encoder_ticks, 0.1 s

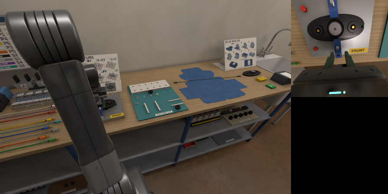R joints -3 29 91 0 60 13, 516 -39 108, 0 0 -100, -18 -98 0, 33. Torso joints 454. Camera -92 -38 627, 69 -35 -63, -45 -89 0
2012,2379,3082,2051,2730,2199,33,454

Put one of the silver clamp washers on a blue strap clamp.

2070,2388,3060,2051,2743,2141,37,454
